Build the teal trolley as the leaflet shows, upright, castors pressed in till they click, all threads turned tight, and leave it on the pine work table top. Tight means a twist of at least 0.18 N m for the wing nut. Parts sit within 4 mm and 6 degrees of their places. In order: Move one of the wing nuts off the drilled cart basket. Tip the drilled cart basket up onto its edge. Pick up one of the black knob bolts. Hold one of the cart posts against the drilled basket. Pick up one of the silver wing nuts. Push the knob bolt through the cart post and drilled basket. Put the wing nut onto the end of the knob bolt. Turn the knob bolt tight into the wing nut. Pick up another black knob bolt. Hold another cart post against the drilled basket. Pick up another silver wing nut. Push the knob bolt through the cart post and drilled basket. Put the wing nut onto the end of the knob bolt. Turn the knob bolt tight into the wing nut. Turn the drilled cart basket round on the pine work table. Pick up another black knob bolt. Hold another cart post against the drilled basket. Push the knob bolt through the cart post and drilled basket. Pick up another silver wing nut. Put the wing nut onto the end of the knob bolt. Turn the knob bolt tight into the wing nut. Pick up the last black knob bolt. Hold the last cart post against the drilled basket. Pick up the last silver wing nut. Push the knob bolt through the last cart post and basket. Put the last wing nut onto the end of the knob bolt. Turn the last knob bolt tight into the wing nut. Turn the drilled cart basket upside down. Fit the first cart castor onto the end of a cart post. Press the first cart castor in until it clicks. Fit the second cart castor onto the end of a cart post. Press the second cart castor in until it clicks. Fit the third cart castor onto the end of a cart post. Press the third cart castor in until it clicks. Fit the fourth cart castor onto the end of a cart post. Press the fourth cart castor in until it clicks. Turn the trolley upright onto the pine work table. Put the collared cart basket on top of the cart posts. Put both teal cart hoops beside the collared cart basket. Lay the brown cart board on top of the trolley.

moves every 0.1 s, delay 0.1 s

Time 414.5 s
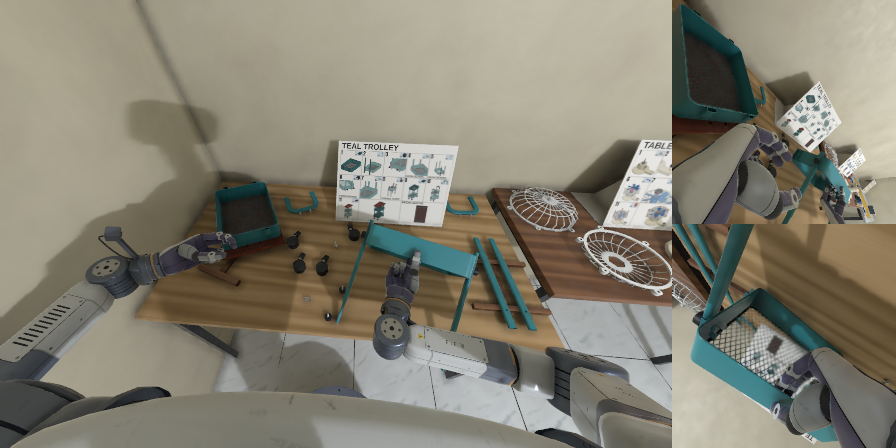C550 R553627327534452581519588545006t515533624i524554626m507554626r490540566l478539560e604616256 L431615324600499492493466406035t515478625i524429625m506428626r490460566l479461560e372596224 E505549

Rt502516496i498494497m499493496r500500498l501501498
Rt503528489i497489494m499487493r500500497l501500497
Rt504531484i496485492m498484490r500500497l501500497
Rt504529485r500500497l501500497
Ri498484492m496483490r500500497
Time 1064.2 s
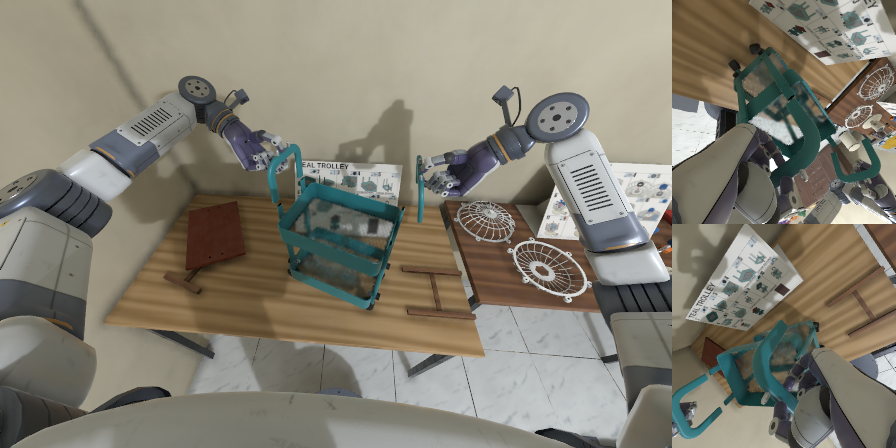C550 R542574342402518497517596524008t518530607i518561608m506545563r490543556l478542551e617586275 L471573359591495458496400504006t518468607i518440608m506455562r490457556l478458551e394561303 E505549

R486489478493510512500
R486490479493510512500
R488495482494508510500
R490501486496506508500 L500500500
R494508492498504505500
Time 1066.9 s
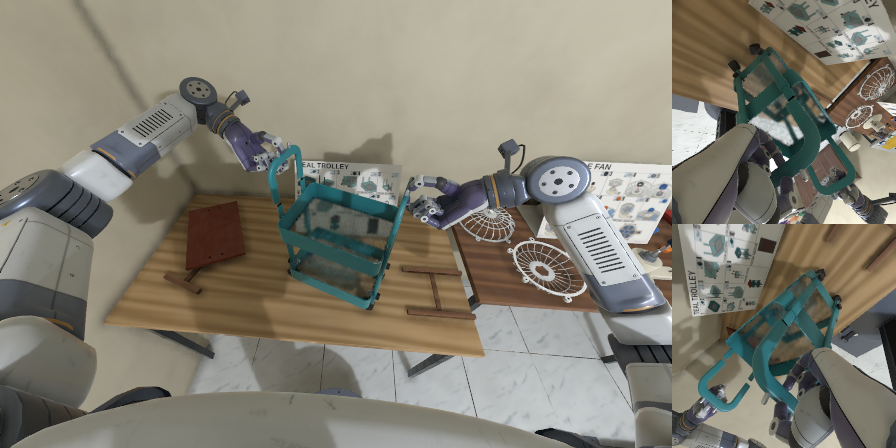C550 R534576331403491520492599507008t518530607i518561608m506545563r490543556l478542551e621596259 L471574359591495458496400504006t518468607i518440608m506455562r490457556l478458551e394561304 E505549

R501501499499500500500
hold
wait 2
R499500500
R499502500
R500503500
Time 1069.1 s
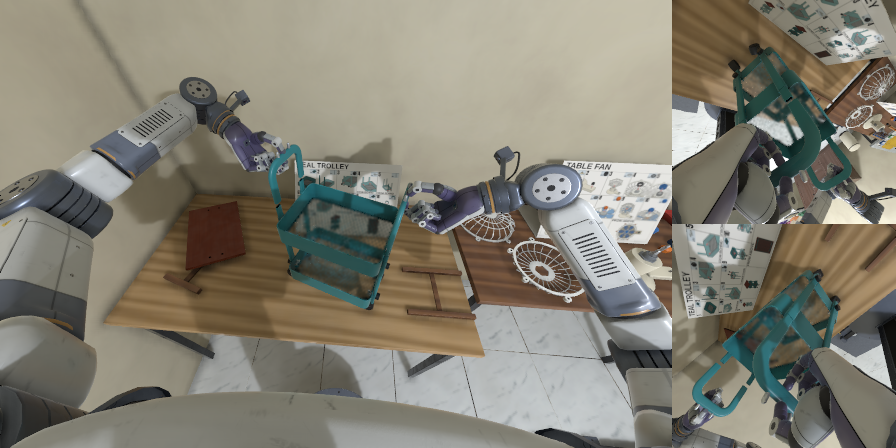C550 R534580331403491521492599506008t518530607i518561608m506545563r490543556l478542551e621598257 L471574359591495458496400504006t517468607i518439608m506455562r490457556l478458551e394561304 E505549

R500509500
R500509499
R500508499501500499500
R500506500
R500505500
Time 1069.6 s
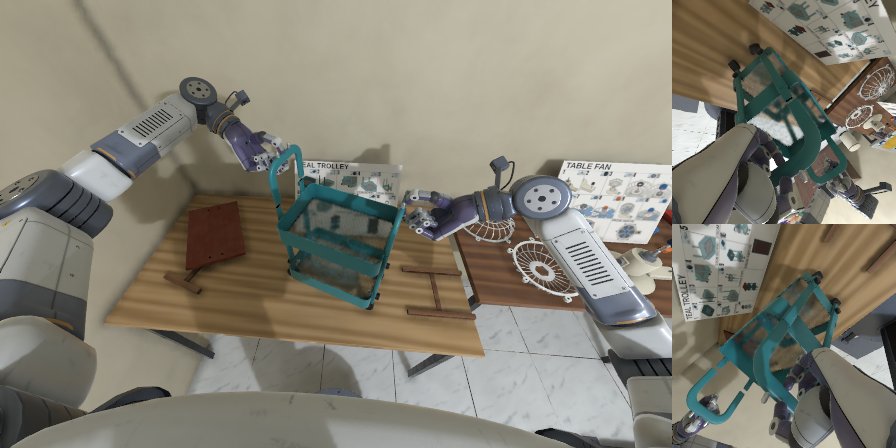C550 R534585330403491521492599508008t518530607i518561608m506545563r490543556l478542551e621600254 L471574359591495458496400504006t517468607i518439608m506455562r490457556l478458551e394561304 E505549

R500503500
R500502500
hold
hold
L500501500
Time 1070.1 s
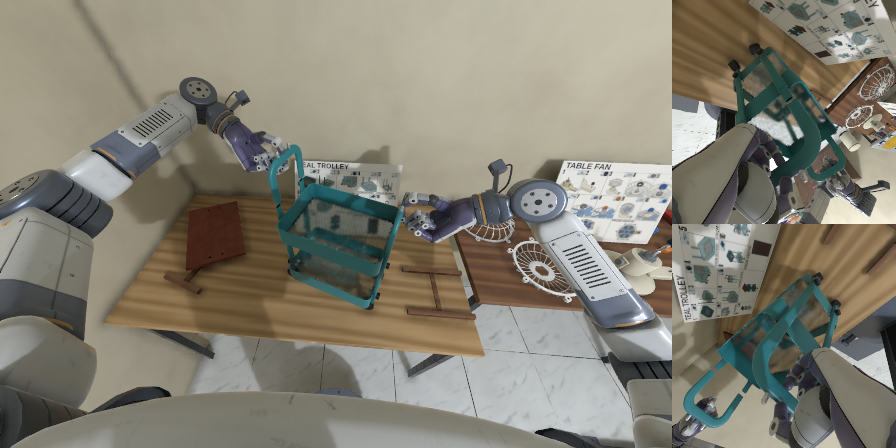C550 R534586331403491521493599508008t518530607i518561608m506545563r490543556l478542551e621600254 L471574359591495458496400504006t517468607i518439608m506455562r490457556l478458551e394561304 E505549

hold
L499502500
L499504500
L499504499500499500500
L499504499
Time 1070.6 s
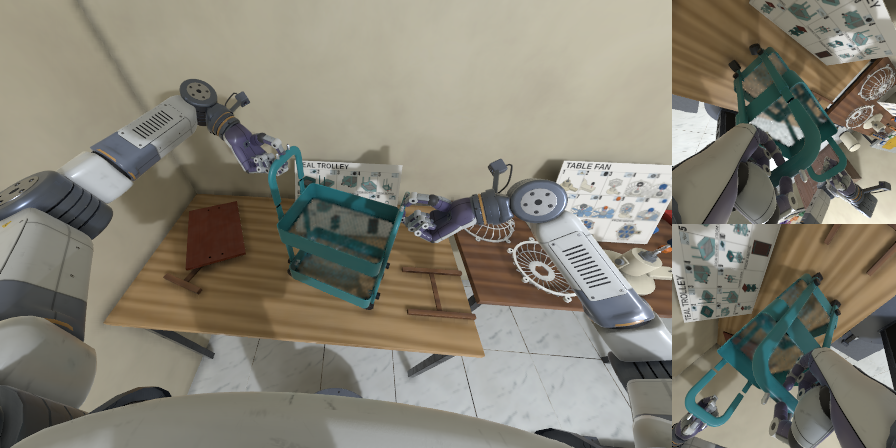C550 R534586331403491521493599508008t518530607i518561608m506545563r490543556l478542551e621600254 L470575359591495458496400504006t517468607i518439608m506455562r490457556l478458551e394561303 E505549

Rt498507496i501493496 L499503500
hold
hold
hold
L500501500
hold
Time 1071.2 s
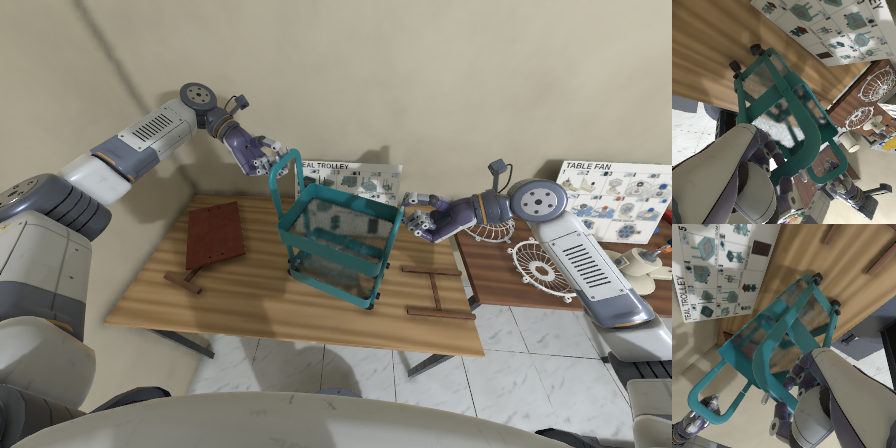C550 R534586331403491521493599508008t517530607i518561608m506545563r490543556l478542551e621600254 L470576359591495459496400504006t517468607i518439608m506455562r490457556l478458551e393562303 E505549

L500502500
L501502500
L501503500
L500503500
L500503500
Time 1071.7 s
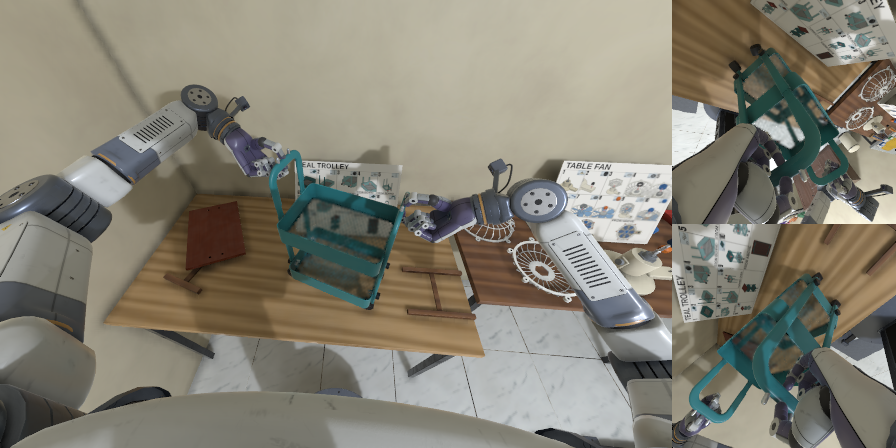C550 R534586331403491521493599508008t517530607i518561608m506545563r490543556l478542551e621600254 L470577358591495459496400504006t517468607i518439608m506455562r490457556l478458551e393563303 E505549

L500503500
L500503500
hold
hold
hold
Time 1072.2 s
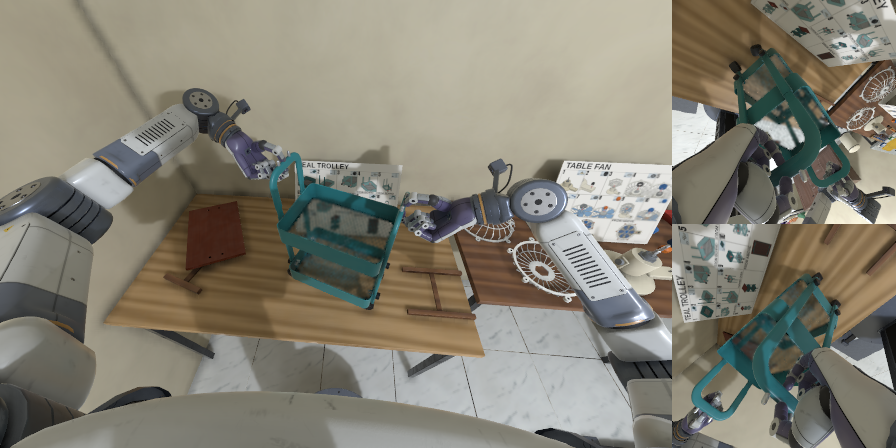C550 R534586331403491521493599508008t517530607i518561608m506545563r490543556l478542551e621600254 L470579358591495459496400504006t517468607i518439608m506455562r490457556l478458551e393563303 E505549

L500502500
L500503500
L500505501
L500508501
L501509500
L501509500500500501500
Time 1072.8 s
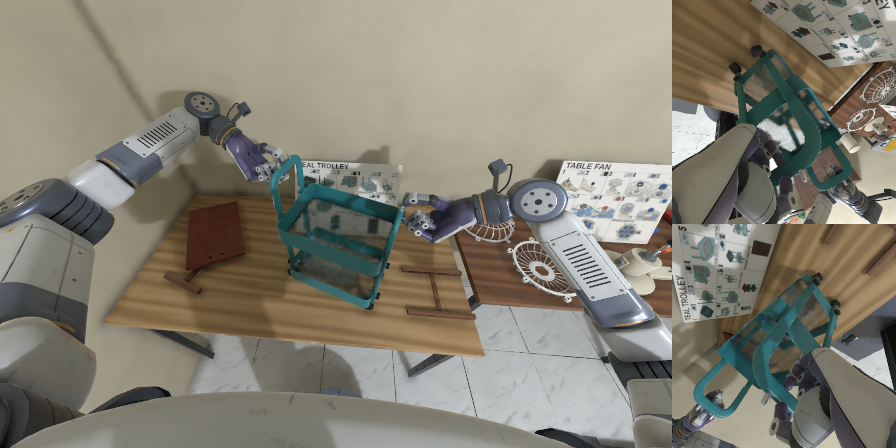C550 R534586331403491521493599508008t517530607i518561608m506545563r490543556l478542551e621600254 L470581358591495459496400504007t517468607i518439608m506455562r490457556l478458551e393564302 E505549

L500509500
L500508501
L500506501
L500504500
L500503500
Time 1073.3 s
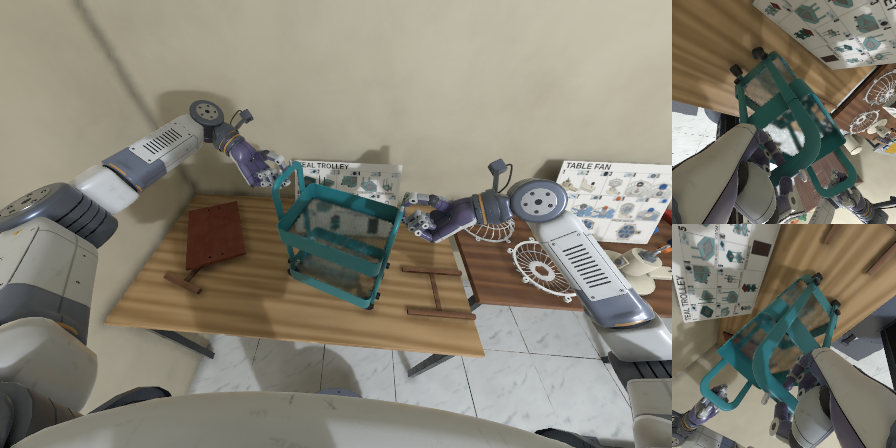C550 R534586331403491521493599508008t517530607i518561608m506545563r490543556l478542551e621600254 L470585359591496459497400504007t517468607i518439609m506455562r490457556l478458551e393566302 E505549

L500502500
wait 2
Rt500504498i501497499 Lt501497498i501504498
Rt500501500i500499500 Lt500499500i500500501
Rt500498500i500502500 Lt500502500i500498500
Rt499495500i499505500 Lt499505501i499496500
Rt499489499i499512499m500499503r500499502l500499501 Lt499510499i499489499m500501503r500501502l500501501
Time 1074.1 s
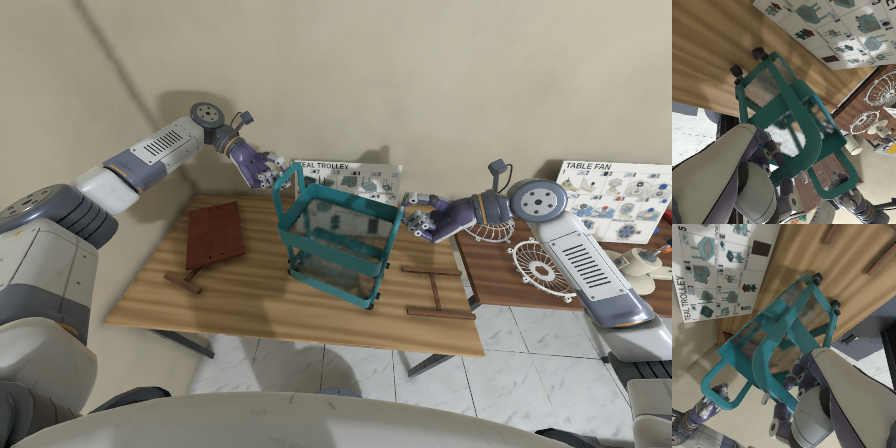C550 R534586331403491521493599508010t517529608i518562608m506545563r490543556l478542551e621600254 L470586358591496459497400504009t517470607i518438609m506455562r490457556l478458551e393566302 E505549

Rt499489500i499511500m500499506r500500504l500499503 Lt497513499i498488499m500501506r500504504l501503503
Rt499494500r500499504l500499503 Lt499508499i499491499r500501505l500501504
Rt500499499m500500506l501499506 L500500500t500502500m500500506r500501503l500501503
R500500500m500500505r500497504 Lt501499500i500499500m500500506r500500502l500500505
Rm500499505r500498504l501499504 Lm500501505r500499504
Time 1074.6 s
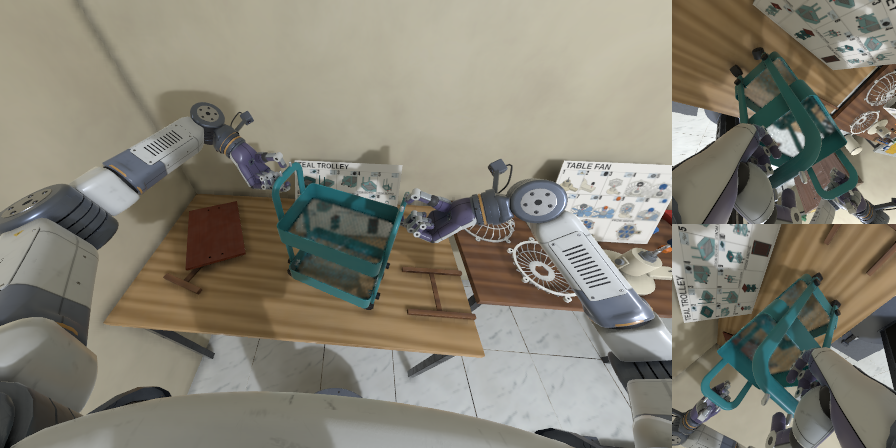C550 R534586331403491521493599508026t516518607i517574608m506544570r490542561l479540556e621600254 L470586358591496459497400504026t516481607i516425608m506456570r490459561l478460555e393566302 E505549

Rr500499504l500500502 Lr500499504l501500504
Rl500499501 Lm500500501r500500502
Rr500500502 Lr500501501
R501500500 Li500501500r500501501
R504500499 L498500501
R508501498 L495500503r500500501
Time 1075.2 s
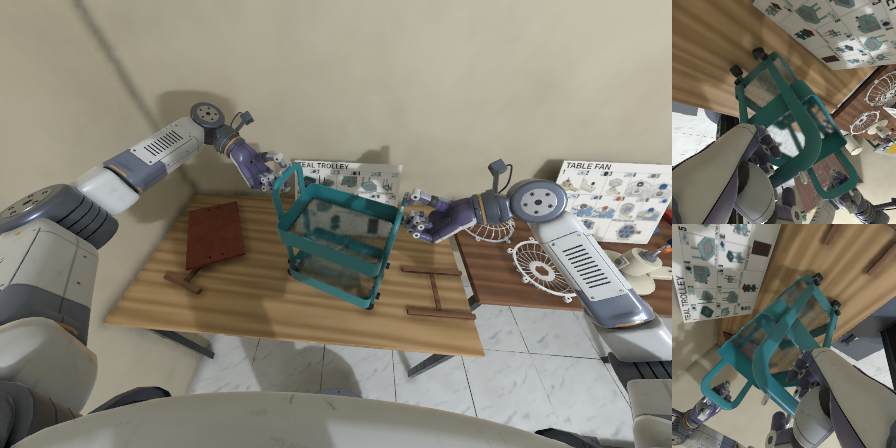C550 R534586331403491521493599508025t517519606i517574608m506543574r490540566l479539559e621600254 L470586358591496459497400504025t516481606i516425608m506456574r490459565l479461559e393566302 E505549

R512501497 L491501504r500500501
R517502496 L487501506e500497500
R520499496 L481502508501500500500e499495500
R520494496 L477502509502499501500
R516483497 L472504511504499503500
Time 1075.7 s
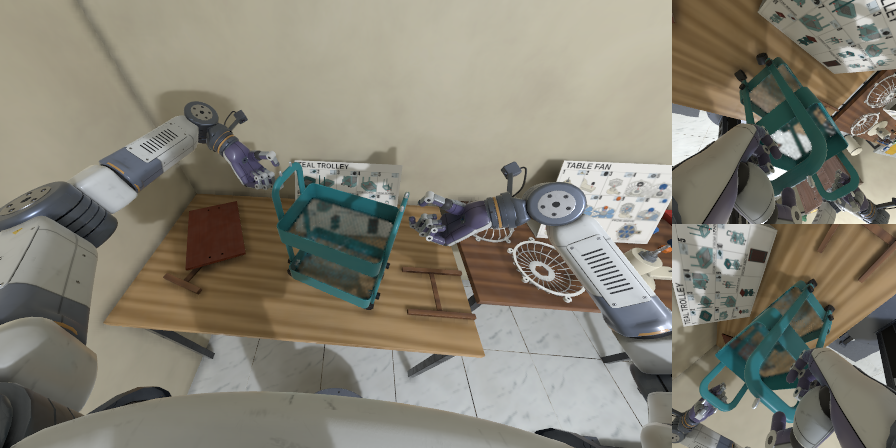C550 R542586329403491521493599508025t517519606i517574608m506543574r490540566l479539559e626597247 L463587362591496459497400503025t516481606i516426608m506456574r490460566l479461560e393565302 E505549

R510471498 L467508512507499506500
R505462499 L464512512510498508500
R502458499 L462514512512497510500
R501457499 L462514512512498511500
R501458500 L462513512512499512500
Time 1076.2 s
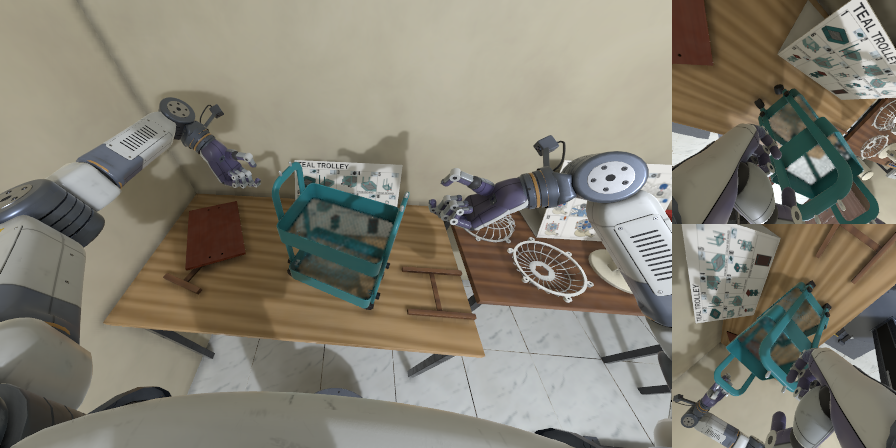C550 R546570328403491521493599508025t517519606i517574608m506543574r490540566l479539559e628590252 L446592368592512463509401489025t516481606i516426608m506456574r490460566l479461560e390563300 E505549

R501465500 L464513512512500513500e493491494
R501475500 L464514512512500513500e493491495
R500486500 L465513512512501513500
R500494500 L465513511511502514500
L466513511510503514500
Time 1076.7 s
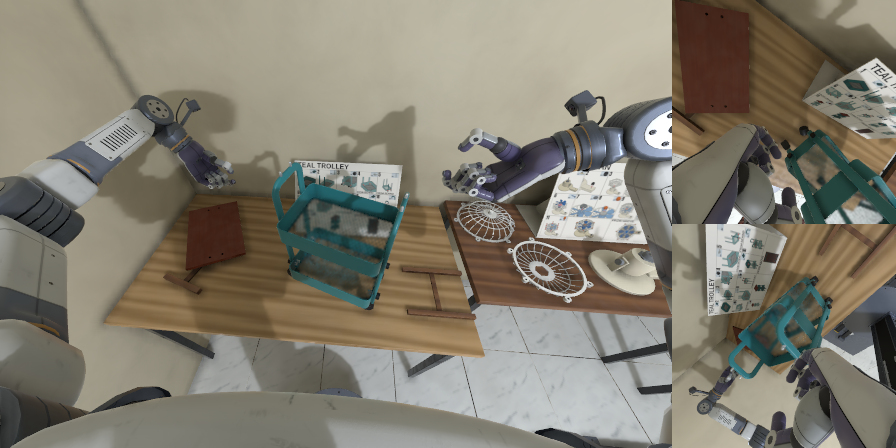C550 R547554328403491521493599508025t517519606i517574608m506543574r490540566l479539559e628584260 L423602375584544469533412465025t516481606i516426608m506456574r490460566l479461560e386559298 E505549

L467513511510503514500
L469512511510504514500
L469512511509504514500
L470512510508504514500
L472512510507505514500
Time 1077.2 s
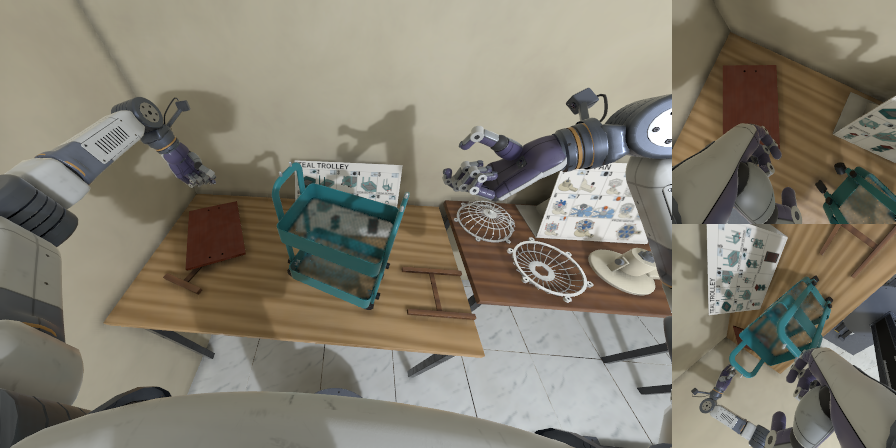C550 R547554328403491521493599508025t517519606i517574608m506543574r490540566l479539559e628584259 L407609381569567473549429450025t516481606i516426608m506456574r490460566l479461560e386558297 E505549

L472512510507505515500
L473511510506505515500e502497503
L472511509505506514500e503497502
L472511510505507514500
L472512510505507515500
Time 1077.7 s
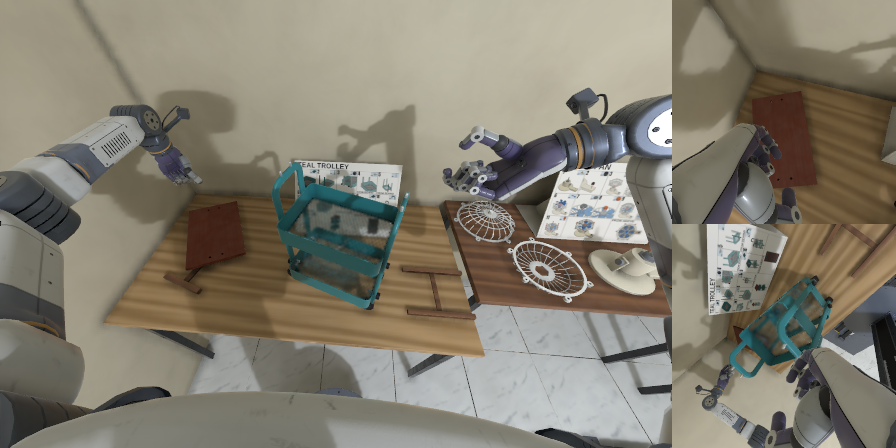C550 R547553328403491521493599508025t517519606i517574608m506543574r490540566l479539559e628584259 L390616386546585476559450437025t516481606i516426608m506456574r490460566l479461560e387557299 E505549

L473513510504507516500
L474512509503506515500
L476511509503506514500
L480509507503505512500
L486507505502504508500
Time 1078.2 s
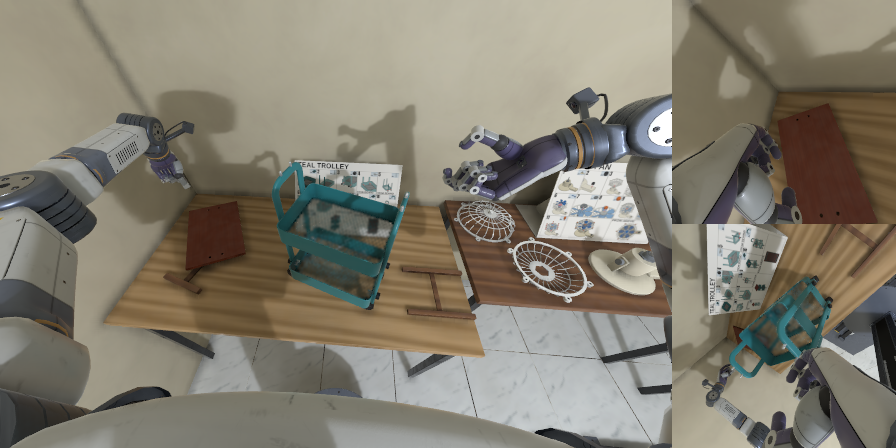C550 R547553328403491521493599508025t517519606i517574608m506543574r490540566l479539559e628584259 L374622391518596478561471426025t516481606i516426608m506456574r490460566l479461560e391559301 E505549

L492504502501502504500
L497502501500501502500
L500500500
hold
hold
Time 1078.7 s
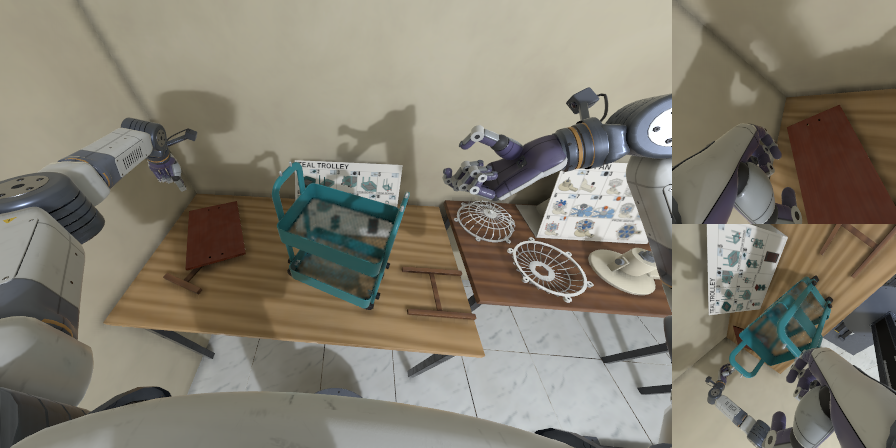C550 R547553328403491521493599508025t517519606i517574608m506543574r490540566l479539559e628584259 L370624392509597479560477423025t516481606i516426608m506456574r490460566l479461560e392560302 E505549

L500500500t501500501i500499502m500500501
Lt501505508i500492510m499499512
Lt503515516i501481517m498487534
Lt499525515i505474513m499456547
Lt499525508i507480505m501443536
Lt498515501i506490500m502457515
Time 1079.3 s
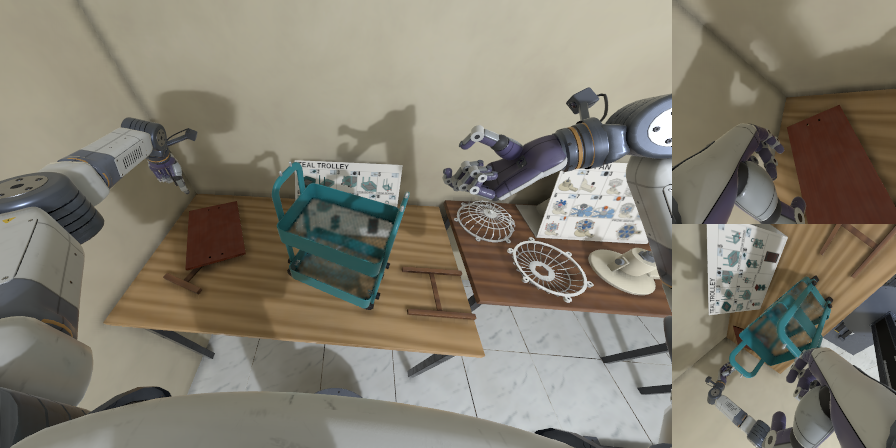C550 R547553328403491521493599508025t517519606i517574608m506543574r490540566l479539559e628584259 L370624392509597479560478423070t517501624i519401625m504430619r490460566l479461560e392560302 E505549

Lt499506499i503496499m502475501
Lt499503500
Lm500495500
hold
hold
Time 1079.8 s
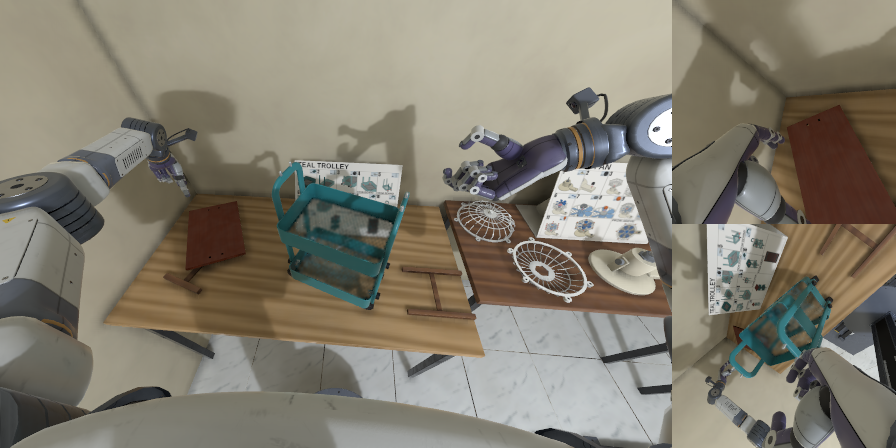C550 R547553328403491521493599508025t517519606i517574608m506543574r490540566l479539559e628584259 L370624392509597479560478423096t515512623i523394624m506394625r490460566l479461560e392560302 E505549

Rt500500501i500501502m500500501
Rt502496508i500508510m499501511
Rt501487516i502519516m499511532
Rt500476515i504524513m499540546
Rt498474508i506520505m501559537
Ri504509501m501544517
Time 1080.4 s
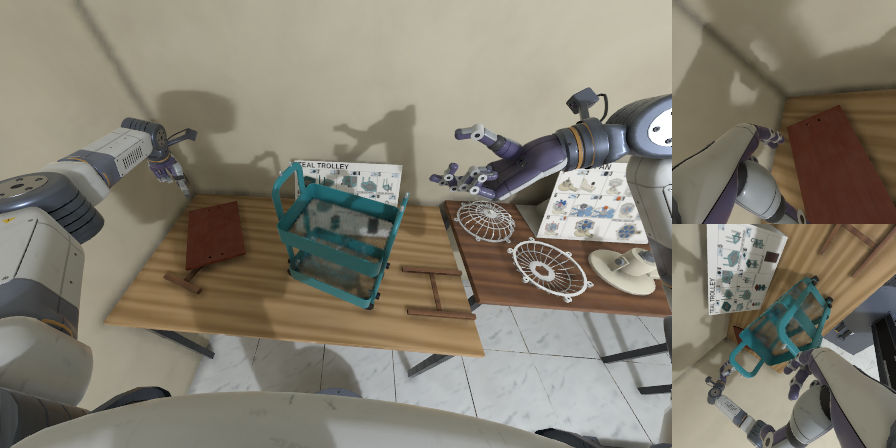C550 R547553328403491521493599508079t517496624i520601625m505579623r490540566l479539559e628584259 L370624392509597479560478423096t515512623i523394624m506394625r490460566l479461560e392560302 E505549

Rt498493499i503503500m501524502
Rt499498500i502502500m500510500
Rm500507500
hold
hold
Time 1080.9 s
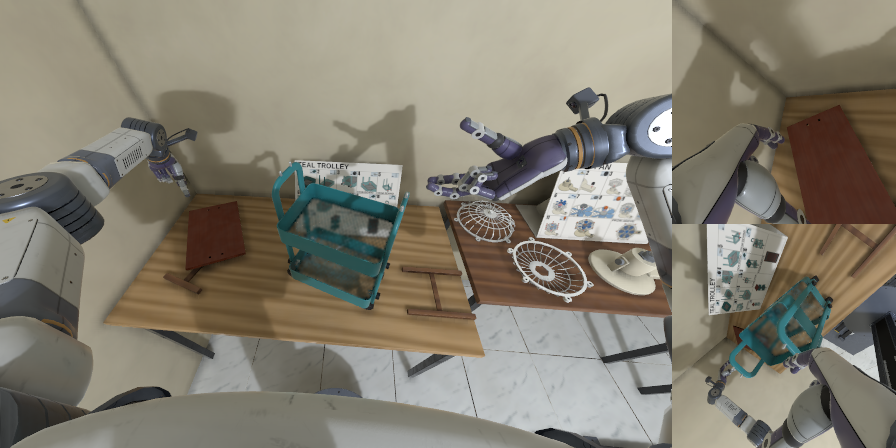C550 R547553328403491521493599508096t515488623i524606624m506606625r490540566l479539559e628584259 L370624392509597479560478423096t515512623i523394624m506394625r490460566l479461560e392560302 E505549

B500500495
B500500482
B500500465
B500500450
B500500441
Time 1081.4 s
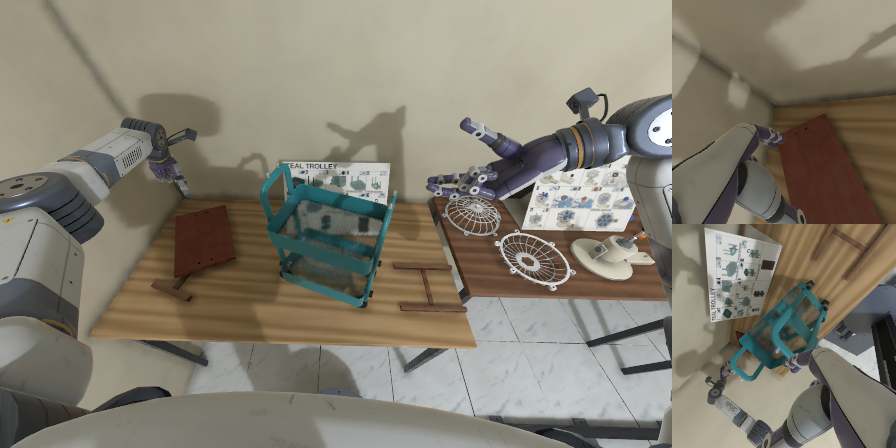C550 R547553328403491521493599508096t515488623i524606624m506606625r490540566l479539559e628584262 L370624392509597479560477423096t515512623i523394624m506394625r490460566l479461560e391560300 E505549

B500500441
B500500448
B500500460
R498500500 B500500479
B499503494
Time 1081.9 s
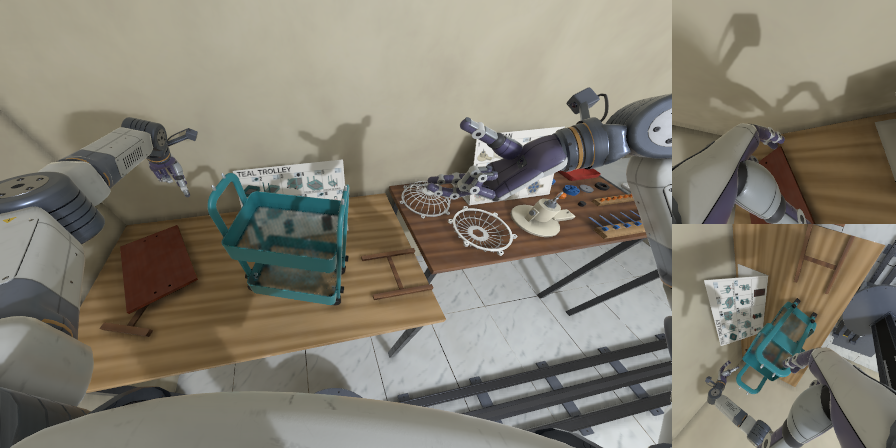C550 R547554328403491521493599508096t515488623i524606624m506606625r490540566l479539559e628584259 L370624392509597478560477423096t515512623i523394624m506394625r490460566l479461560e392560303 E505549

B497511501
B494522501
B491534500
B488544500
B485552500
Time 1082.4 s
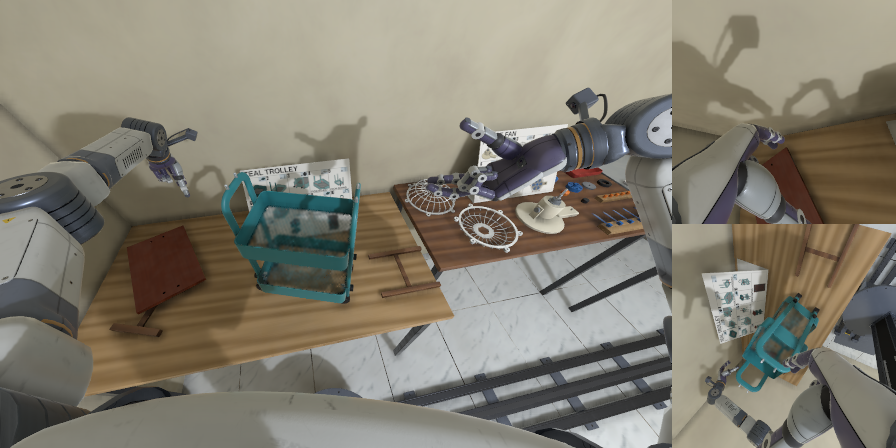C550 R547554328403491521492599508096t515488623i524606624m506606625r490540566l479539559e630584260 L370624392509597479560478423096t515512623i523394624m506394625r490460566l479461560e394560303 E505549

B484557500
B484559500
B484561500
B484560500
B484555500
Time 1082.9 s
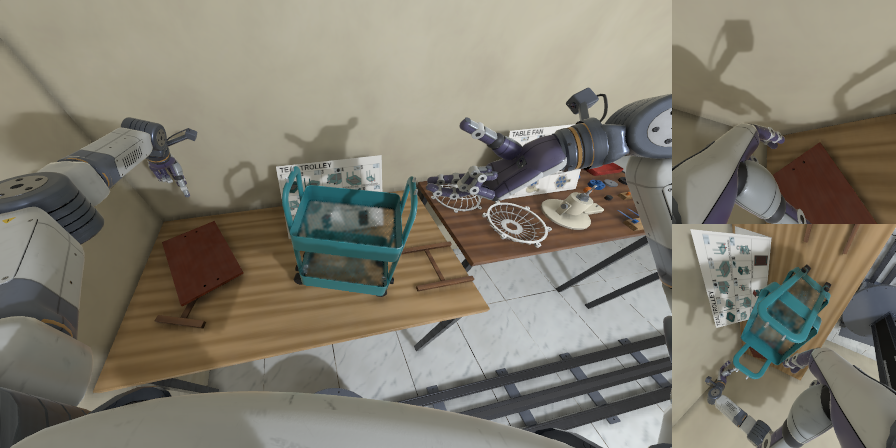C550 R547554328403491521493599508096t515488623i524606624m506606625r490540566l479539559e631584260 L370624392509597479560478423096t515512623i523394624m506394625r490460566l479461560e395560303 E505549

B486550501
B489541501
B491531500
B495519500
hold
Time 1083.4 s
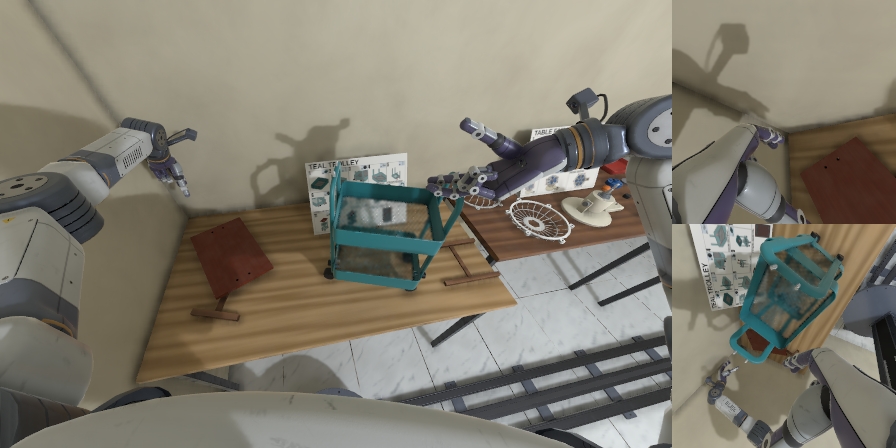C550 R547553328403491521493599508096t515488623i524606624m506606625r490540566l479539559e630584260 L371625393510597479560477423096t515512623i523394624m506394625r490460566l479461560e394560303 E505549

hold
hold
hold
hold
hold
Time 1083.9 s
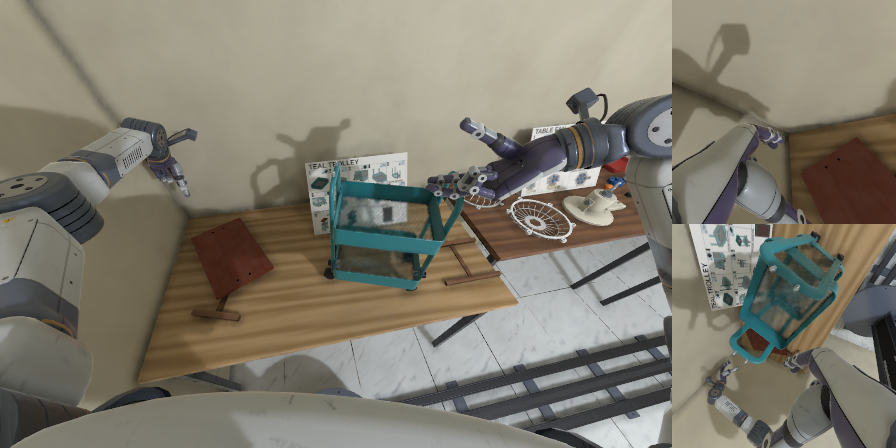C550 R547554328403491521492599508096t515488623i524606624m506606625r490540566l479539559e627584259 L370624392509597479560478423096t515512623i523394624m506394625r490460566l479461560e391560302 E505549

hold
hold
hold
hold
R496498501502499499500t500506501i500497501m500497500
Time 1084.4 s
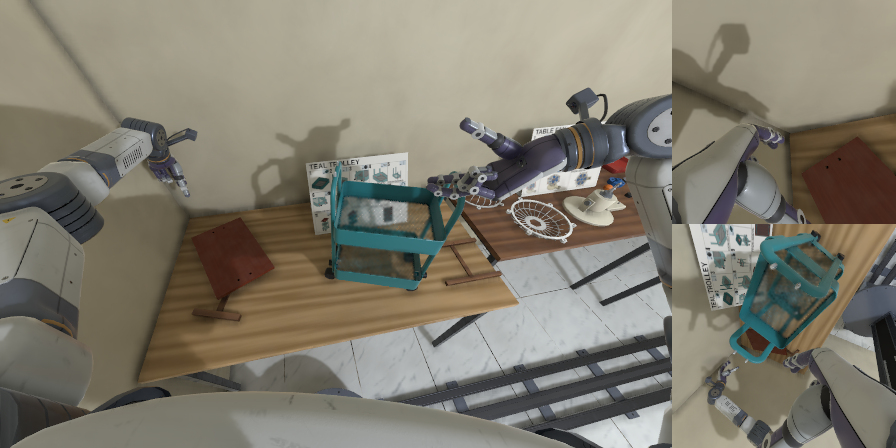C550 R547554328403491521493599508096t515488623i524606624m506606625r490540566l479539559e628584259 L370624392509597479560478423096t515512623i523394624m506394625r490460566l479461560e392560302 E505549

R492496503504498498500t500516501i500488501m500488500
R487494506508496496500t500515501
R482492508511495495500t500512500i500489500m500488500
R479490509513494494500t500512500i500490500m500488500
R477489508514494493500t500514500i500489500m500488500
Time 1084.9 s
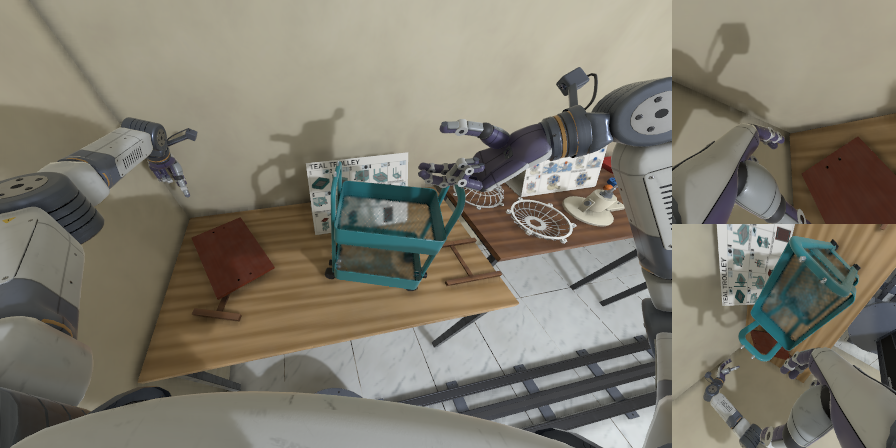C550 R539550330401496512499597524067t515507624i524589626m506590625r490540566l479539559e623583269 L370624392509597479560478423096t515512623i523394624m506394625r490460566l479461560e392560302 E505549

R477490507515494493500t500514500i500489500m500488500
R477492506515494493500i500489500m500488500
R479494505515494494500t500502500i500490500m500495500
R480495503515494494500t500502500i500494500m500495500
R481497501515494494500i500499500
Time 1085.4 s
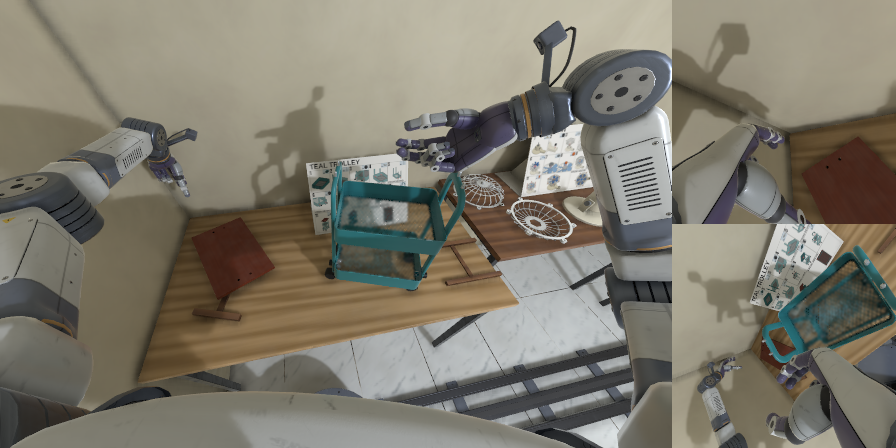C550 R527546333400507501506586550040t515520625i524573626m506576625r490540566l479539559e616580280 L370624392509597479560478423096t515512623i523394624m506394625r490460566l479461560e392560302 E505549

R482499499515495494500t500507499i500498499m500495499r500501498l500501499
R483502497515495494500t500501500m500499500r499500500l500501500
R483503495515495494500i500499500m500499500l500500501
R483506494515495494500r500500501
R483508493516495494500
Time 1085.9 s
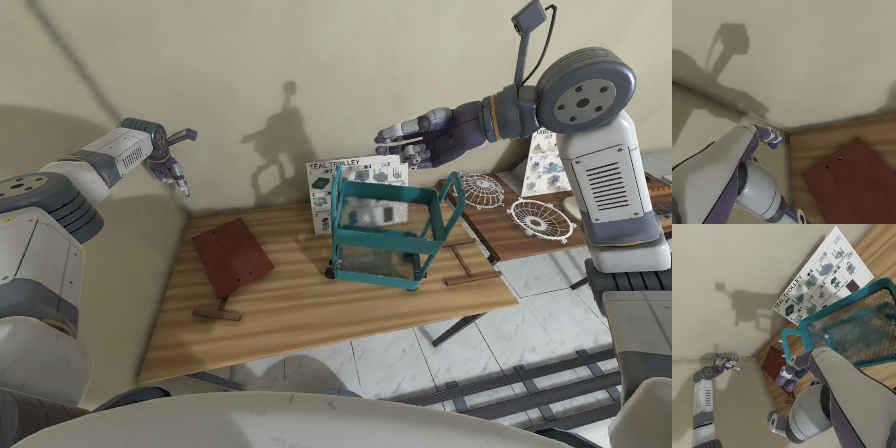C550 R519548331402518495509569571035t515522624i524572625m506572625r490540566l478539560e613580283 L370624392509597479560478423096t515512623i523394624m506394625r490460566l479461560e392560302 E505549

R483510491516495494500t500499500
R482510491515496495500
R481512491515496495500
R480513491515496495500
R478514491516496494500
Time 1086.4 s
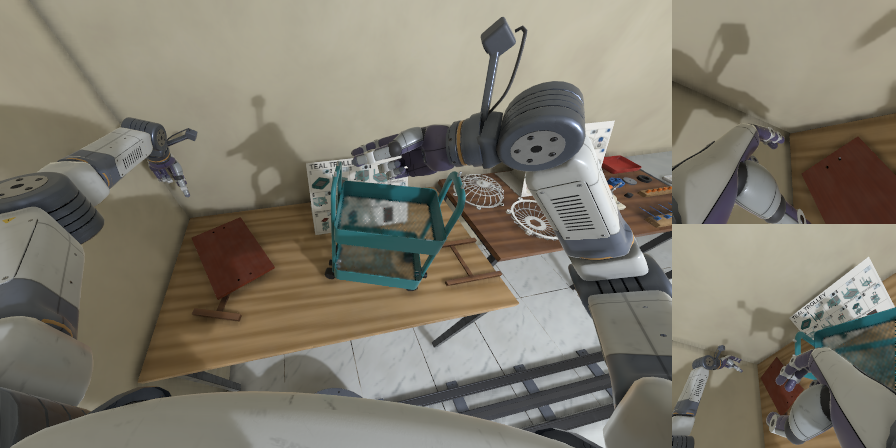C550 R508555326405531494508542591036t515521624i524572625m506572625r490540566l478539560e610584284 L370624392509597479560478423096t515512623i523394624m506394625r490460566l479461560e392560302 E505549

R476513492516496494500
R473513494516496494500
R470514496516496494500
R468515498516496493500
R466514500516496493500
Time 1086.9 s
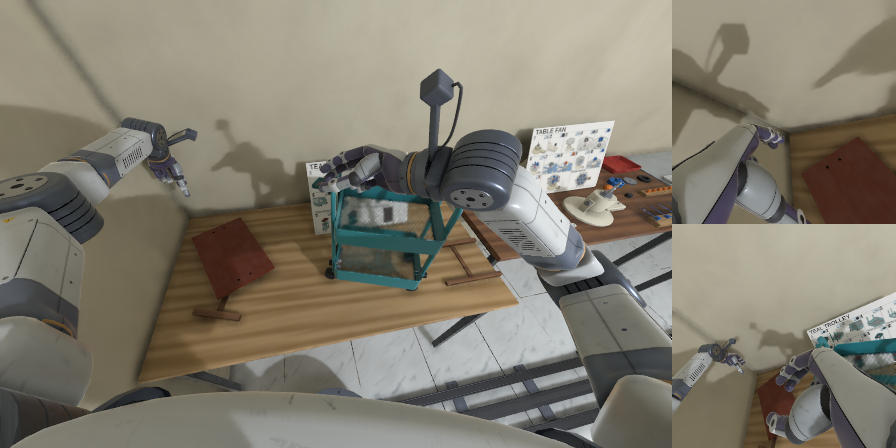C550 R493563323410544498503512599036t515521624i524572625m506572625r490540566l478539560e601589289 L370624392509597479560478423096t515512623i523394624m506394625r490460566l479461560e392560302 E505549

R464514502516496493500
R463515504516496492500
R463516506515496492500
R463516507515496492500
R463518507515496492500e473502510
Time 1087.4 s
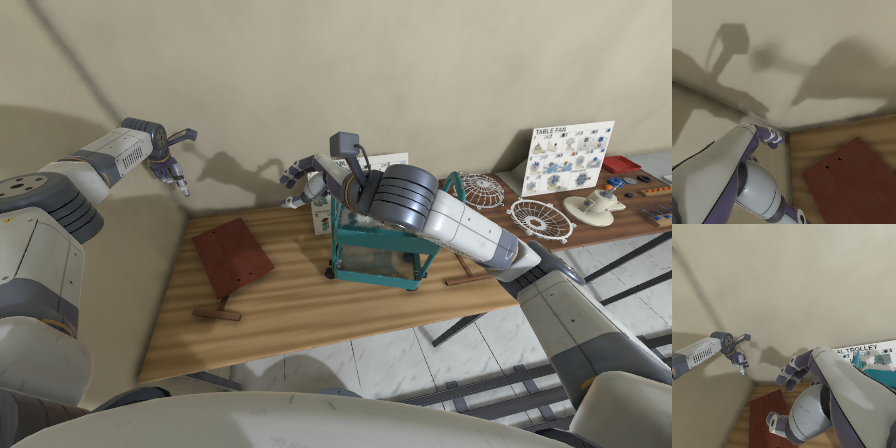C550 R473572326417556505494483598036t515521624i524572625m506572625r490540566l478539560e586592295 L370624392509597479560478423096t515512623i523394624m506394625r490460566l479461560e392560302 E505549

R464519508514497492500e474501509
R465521508514497492500e474502508
R467522508514497492500
R467525507514497491500
R468526507514497490500
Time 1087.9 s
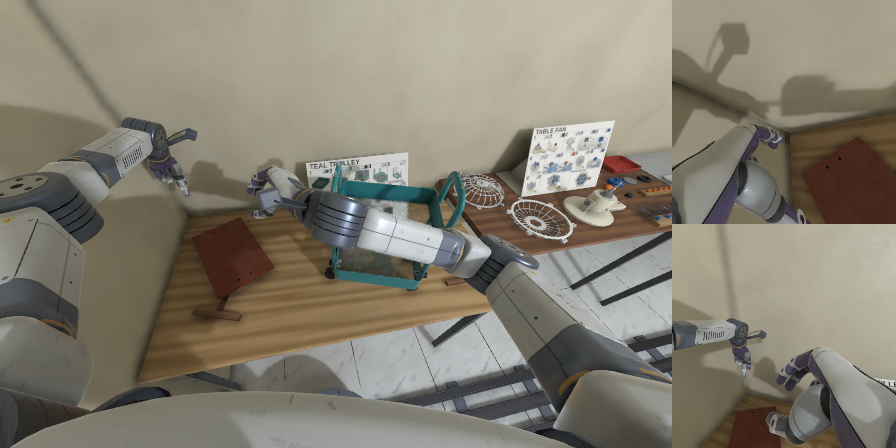C550 R456582330426565515484461591036t515521624i524572625m506572625r490540566l478539560e574593299 L370624392509597479560478423096t515512623i523394624m506394625r490460566l479461560e392560302 E505549

R468529507515496490500
R470531506514496490500e477502501
R471533506514497490500e477502501
R473532506514497490500e476504499
R474534504514497490500e476506497
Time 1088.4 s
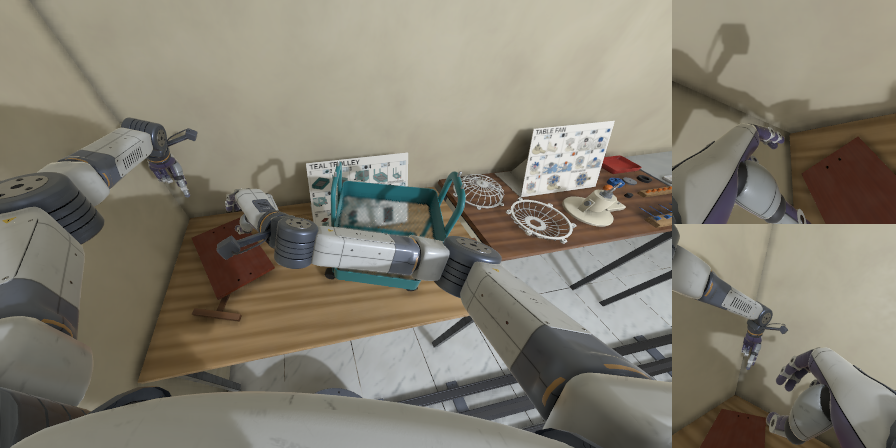C550 R439599335438572530469442576036t515521624i524572625m506572625r490540566l478539560e561595300 L370624392509597479560478423096t515512623i523394624m506394625r490460566l479461560e392560302 E505549

R475534504513497490500e476505497
R476533504512497490500e476505496
R479530503511497491500e478505495
R485522502508498494500e484503496
R490514501505498496500
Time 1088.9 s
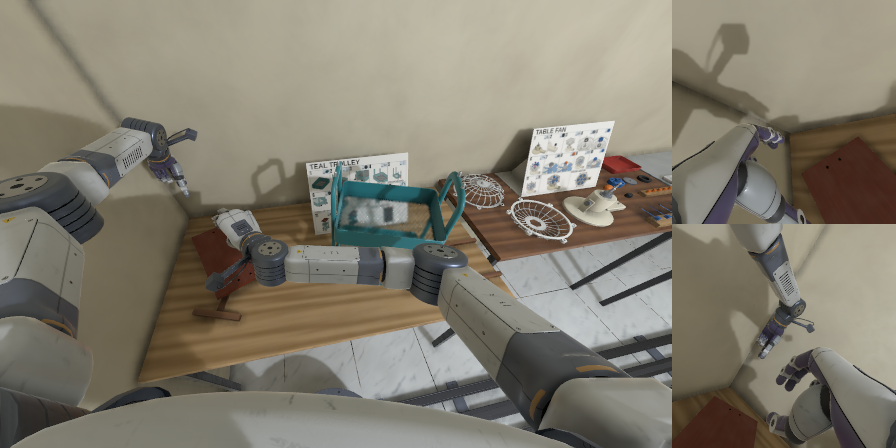C550 R427617337449574543454434559036t515521624i524572625m506572625r490540566l478539560e548597298 L370624392509597479560478423096t515512623i523394624m506394625r490460566l479461560e392560302 E505549

R496506500503499498500
hold
hold
hold
hold
R500503501e500503500 L500503500e500503500
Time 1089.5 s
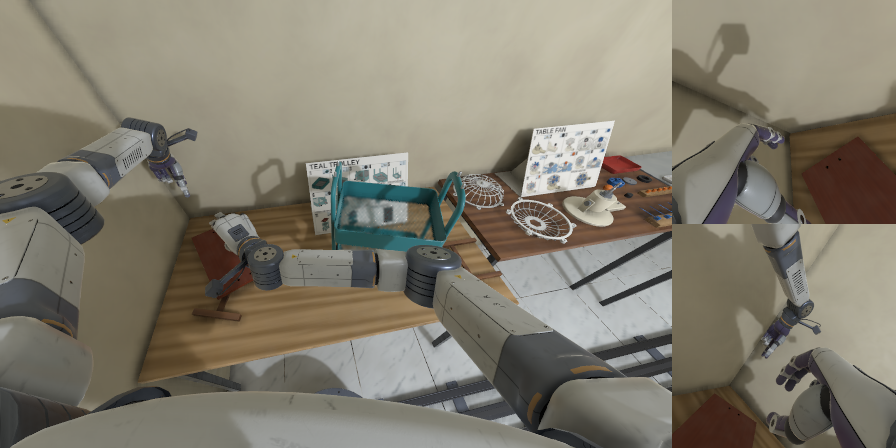C550 R425619337450574545451433556036t515521624i524572625m506572625r490540566l478539560e545598297 L370624392509597479560478423096t515512623i523394624m506394625r490460566l479461560e392560302 E505549

R500508500e500508500 L500508500e500508500
R500513500e500513500 L500513500e500513500
R500518500e500518500 L500518500e500518500
R500523501e500522499 L500523500e500521500
R500527500e500525498 L500527500e501524501
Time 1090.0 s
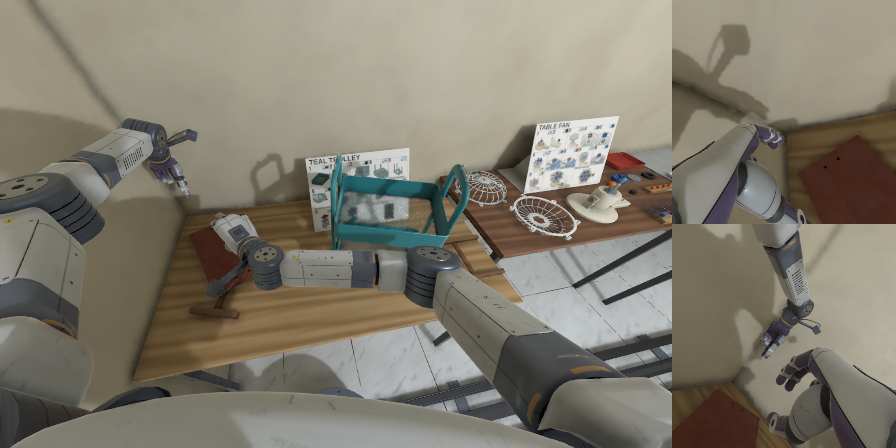C550 R426620337450574545451433556036t515521624i524572625m506572625r490540566l478539560e545598297 L370625392509597479560477423096t515512623i523394624m506394625r490460566l479461560e392561302 E505549

R500525500e500524498 L500525500e501524501
R500520500e500520500 L500520501e500520500
R500519500e500519501 L500519500e500519500
R500520500e500521500 L500520500e500521500
R500521500e500522500 L500521500e500522500
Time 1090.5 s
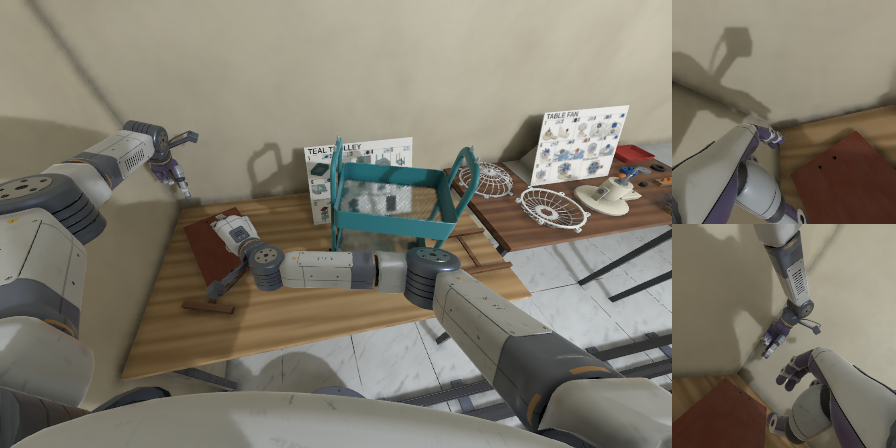C550 R425621337450574545452433556036t515521624i524572625m506572625r490540566l478539560e545599297 L370626393509597479560478423096t515512623i523394624m506394625r490460566l479461560e392561303 E505549

R500522500e500521500 L500521500e500521500
R500520500e500520500 L500520500e500520500
R500519500e500520500 L500520500e500520500
R500521500e500521500 L500521500e500521500
R500521500e500521500 L500521500e500521500
